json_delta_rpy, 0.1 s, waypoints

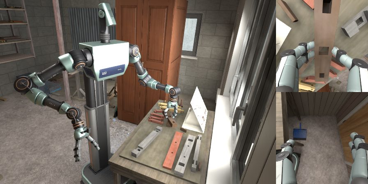R 379 -388 200, 59 -5 -80, 21 -95 22, 126, tips 0 -75 146, 12 74 147, -12 74 147. L 404 384 122, -4 -6 -100, -55 -83 7, 36, tips 0 31 145, 12 -22 147, -12 -22 147. Base. Camera 1101 -767 915, -63 67 -40, 72 69 3

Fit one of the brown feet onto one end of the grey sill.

{"right": {"position": {"x": -0.2, "y": 0.2, "z": -0.2}, "rotation": {"roll": -0.4, "pitch": -0.1, "yaw": 0.5}, "index": {"index_x": 0.0, "index_y": -0.1, "index_z": 0.0}, "middle": {"middle_x": 0.0, "middle_y": -0.1, "middle_z": 0.0}}, "left": {"position": {"x": -8.0, "y": -49.4, "z": 0.0}, "rotation": {"roll": -0.3, "pitch": -0.1, "yaw": 13.7}, "grip": 0.17, "thumb": {"thumb_x": 0.0, "thumb_y": -30.8, "thumb_z": -12.1}, "index": {"index_x": 0.0, "index_y": 25.0, "index_z": -9.3}, "middle": {"middle_x": 0.0, "middle_y": 25.0, "middle_z": -9.3}}, "base": {"forward": -0.1, "left": 0.4, "turn_left": 0.0}}
